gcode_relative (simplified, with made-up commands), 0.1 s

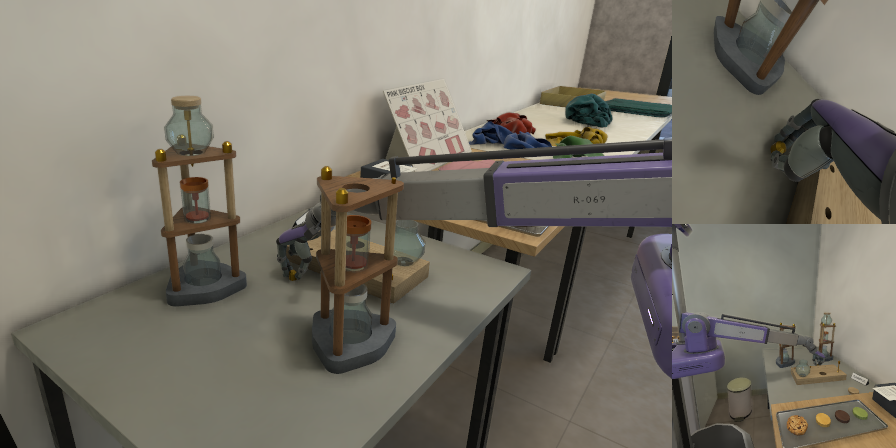R 809 -83 19, 0 0 -100, 98 -17 0, 13, tips 16 33 121, 24 62 122, 6 61 123, -8 30 74, -17 31 66. Base. Camera 355 849 587, 32 -86 -40, -93 -36 2

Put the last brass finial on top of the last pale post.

G91 G1 X0.0 Y0.0 Z0.0 A0.0 B0.0 C0.0 S0.0
M100 (little) 0.0 -0.7 -1.2
